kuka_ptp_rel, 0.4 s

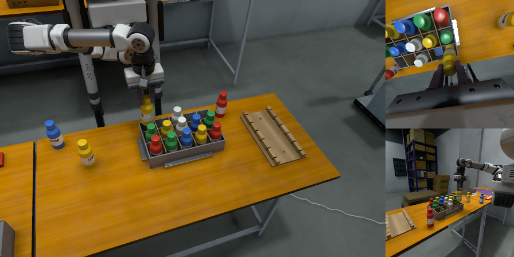R joints 71 113 -61 127 -54 97 64, 558 11 193, 0 0 -100, -1 -100 0, 27. Torso joints 595. Base. Camera 1255 -124 824, -62 28 -73, 34 94 6

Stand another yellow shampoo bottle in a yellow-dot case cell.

PTP_REL {A1 0.27, A2 -1.18, A3 -2.16, A4 2.47, A5 -2.50, A6 -2.19, A7 0.68}
GRIP(21.4)
